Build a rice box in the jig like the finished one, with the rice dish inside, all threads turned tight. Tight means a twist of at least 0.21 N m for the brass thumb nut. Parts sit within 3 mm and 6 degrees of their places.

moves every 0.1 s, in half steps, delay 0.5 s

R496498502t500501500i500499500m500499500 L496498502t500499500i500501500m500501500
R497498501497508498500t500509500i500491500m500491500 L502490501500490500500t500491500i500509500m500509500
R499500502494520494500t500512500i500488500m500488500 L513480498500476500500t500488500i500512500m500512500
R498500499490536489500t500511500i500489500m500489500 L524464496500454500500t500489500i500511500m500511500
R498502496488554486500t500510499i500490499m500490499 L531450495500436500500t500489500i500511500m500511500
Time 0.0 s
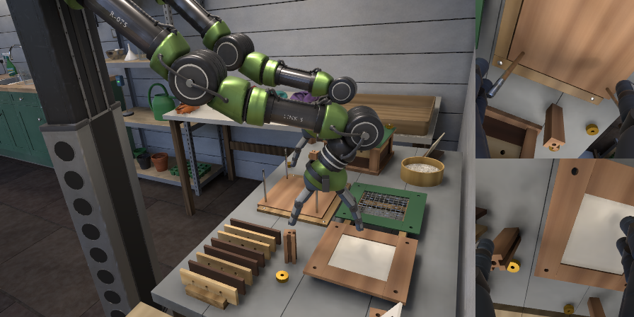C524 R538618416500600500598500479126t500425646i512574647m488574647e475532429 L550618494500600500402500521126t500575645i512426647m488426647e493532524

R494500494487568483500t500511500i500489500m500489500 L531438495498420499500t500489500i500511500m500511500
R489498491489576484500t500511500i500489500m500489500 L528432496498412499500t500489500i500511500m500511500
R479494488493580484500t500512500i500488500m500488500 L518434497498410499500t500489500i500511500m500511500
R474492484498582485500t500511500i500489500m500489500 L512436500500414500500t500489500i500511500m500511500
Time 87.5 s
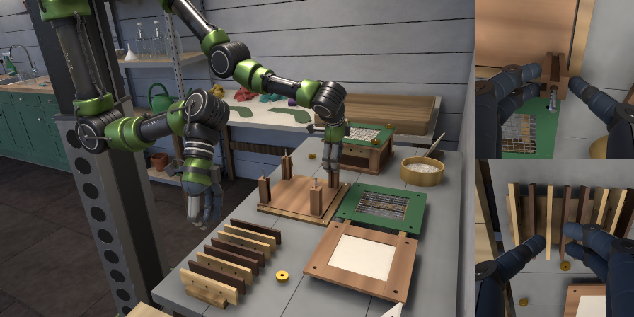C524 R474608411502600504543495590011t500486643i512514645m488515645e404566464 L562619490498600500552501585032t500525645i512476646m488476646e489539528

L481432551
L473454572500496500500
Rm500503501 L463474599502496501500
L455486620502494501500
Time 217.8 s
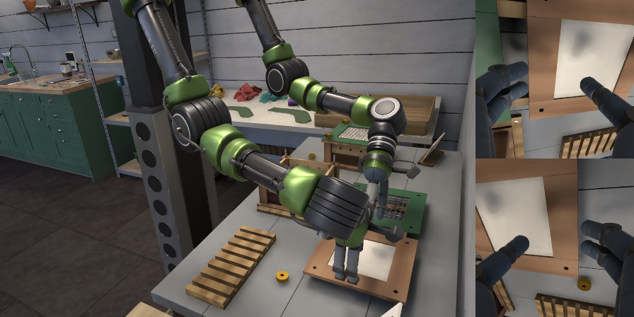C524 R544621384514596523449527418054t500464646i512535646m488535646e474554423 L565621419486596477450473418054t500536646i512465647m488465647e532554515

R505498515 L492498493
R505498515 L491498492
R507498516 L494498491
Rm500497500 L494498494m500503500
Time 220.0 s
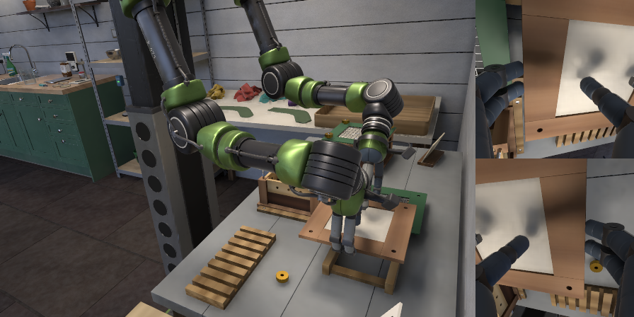C524 R544604394514597522449526418056t500464646i512537647m488537647e469560433 L563604424487597477451474417057t500536646i512462647m488462647e526559523

R470492634 L463492620
R469496636i500485498 L463494620i500516498m500517498
R468498635i500484497m500483497 L461496619
R469498633 L460496621
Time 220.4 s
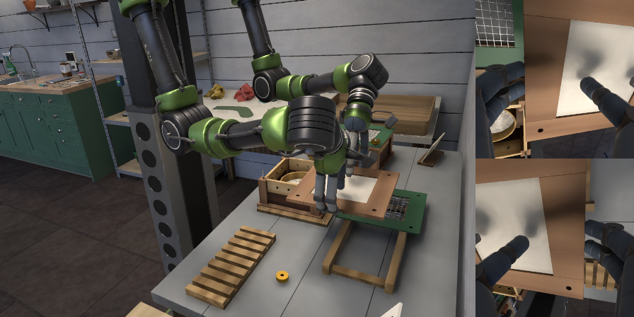C524 R540594412514597522449526418056t500464646i512537647m488537647e460564445 L558595442487597477451474417056t500536646i512463647m488463647e518563536

R469496633 L460498621i500516497m500518497
R470498631i500484497m500483497 L460498616i500517497
R473500626i500484498m500483497 L463502611499502502500m500518497
R475512611i500483498m500482497 L468514595m500519497
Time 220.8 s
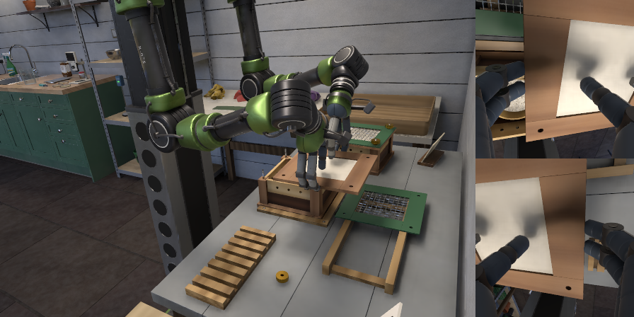C524 R534593433514597522449526418056t500464646i512537647m488537647e448566457 L553593463487597477450474417056t500536646i512463647m488463647e507566550

R481530589 L472530574i500517497
R487546564 L477546549i500518497m500519496
R494556541i500482497 L484556526
R500548523m500481497 L489550510m500520496
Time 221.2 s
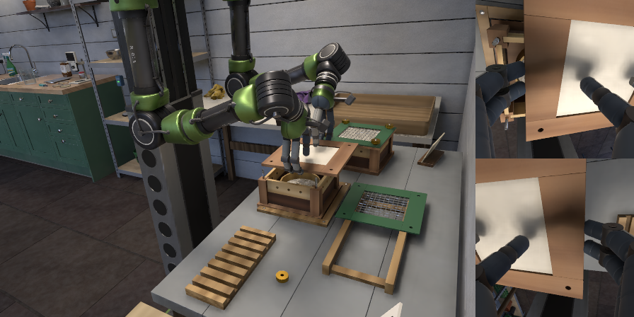C524 R529593454513597522449525418055t500464646i512536646m488536647e435565463 L548593484487597477450474417056t500536646i512463647m488463647e493564559

R503530514 L493532500
Li500518497
Ri500481497
Ri500481496m500481496 Lm500520496
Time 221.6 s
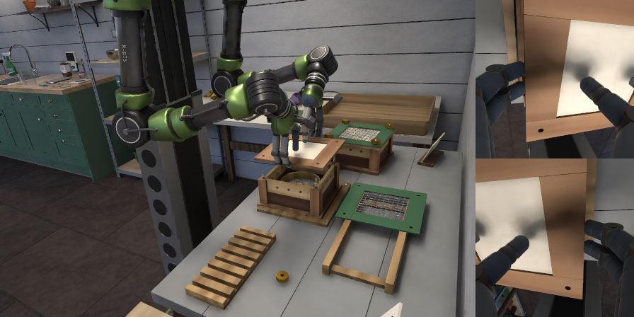C524 R525598467513597522449525418056t500464646i512537647m488536647e427563463 L545598497487597478450474417055t500536646i512464647m488463647e484563561

R504498509m500480496 Li500518497
Ri500481496 L492500493
R503500507 L493502496i500519496
R502504504 L493506496m500521496
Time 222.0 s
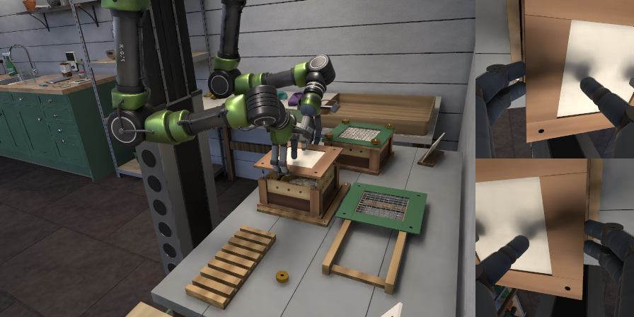C524 R525604468513597522449526418055t500464646i512536647m488536647e426563463 L544604499487597478450474417055t500536646i512464647m488464646e483562562

R503506502 L493508496496500502500
R502508504i500482497 L491510495
R504506505i500482497 L491510495i500517497
R503506507m500482497 L491508495497498501500
R503506507 L492508493i500516497m500518496
R505506508i500483497 L492506493497500501500
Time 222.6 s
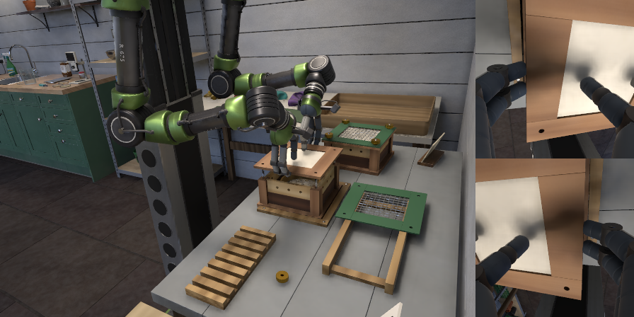C524 R525604468513597522449526418054t500464646i512535646m488535646e425563464 L545604499487597478450475417053t500536646i512466646m488465646e483562562

Rm500483497 Li500515498
R505500508i500484497 Lm500517497
hold
Ri500484498m500484498 Li500515498
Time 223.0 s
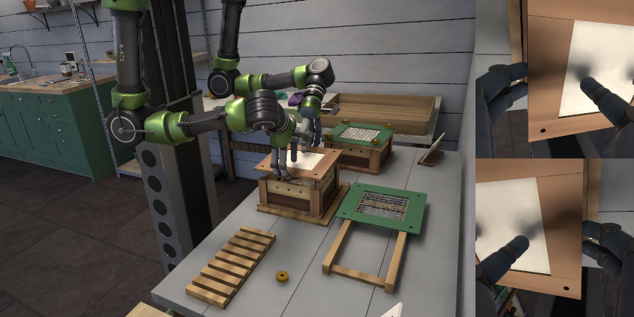C524 R525606467514597522449526418053t500464646i512534646m488534646e425563464 L544606499487597478450474417052t500536646i512467646m488466646e482562562

Lm500517497
Ri500485498 Li500514498
R503500507m500484497 L494502494m500516497
R502504504499500497500 L495506497
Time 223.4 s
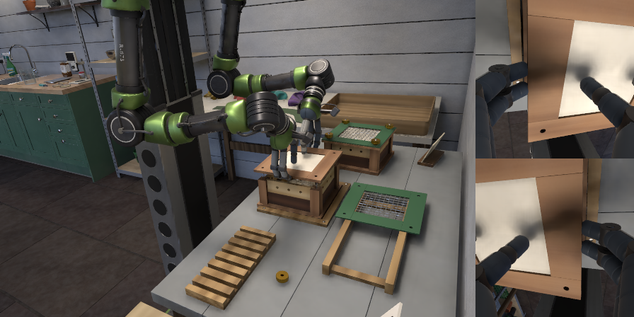C524 R525607467513597522449526418053t500464646i512534646m488534646e425563464 L544607499487597478450474417053t500536646i512466646m488466646e482562562

R502506504 L495510497
R502508504m500485497 L495510497
R503510507i500486497 L495512497i500512497m500515497
R503510507i500487497 L493512496
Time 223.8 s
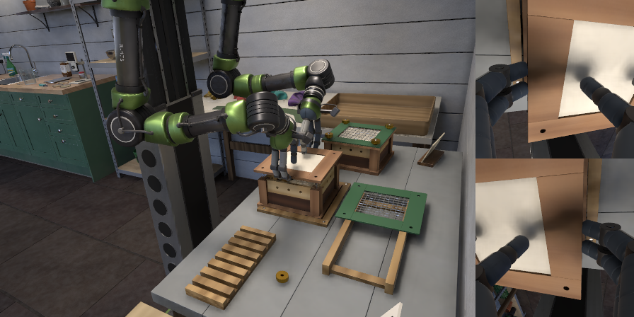C524 R525607467514597522449526418053t500464646i512534647m488534647e425563464 L544607499487597478450474417053t500536646i512466647m488466646e482562562

R503510507m500487497 L494512494m500514498
R503510507i500488497 L494510494i500511498m500513498
R503510507i500489498m500488498 L494510494
R503510507 L493510496i500510499
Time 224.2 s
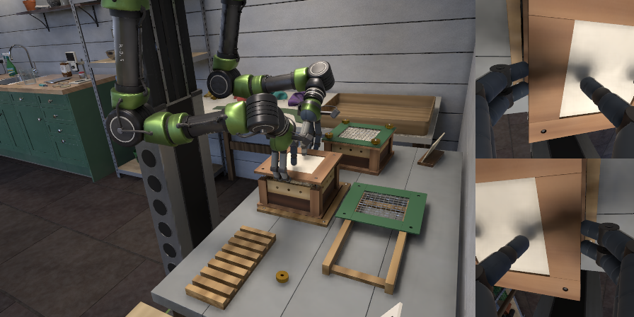C524 R525608467514597521449525418052t500464646i512533647m488533646e425563464 L544609499487597477450474417052t500536646i512467647m488467646e482562562

R503510507m500489498 L493512496m500513498
R503510507i500490498m500489498 L495512497m500512498
R503510507 L495512497
R501510505m500490498 L496512495i500510499
